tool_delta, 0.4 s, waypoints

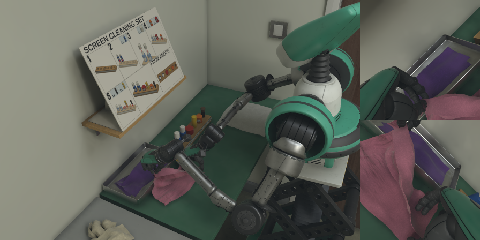R 2 1011 1072, 7 100 -4, -92 8 38, 48, tips 15 15 124, 24 78 125, 6 78 125, -10 40 66, -22 39 60. L -146 931 985, -6 100 6, 74 8 -67, 0, tips 16 -46 122, 24 -57 125, 6 -55 124, -10 -43 56, -22 -42 51. Base. Camera 1029, -3 57 82, 100 5 0

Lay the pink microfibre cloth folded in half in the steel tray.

R499502505502500500497t500505500i500498500m500499500r500500499l500500500 L499499501500500500500t501489495i497509497m500506497r500501500l501501501 B500500500
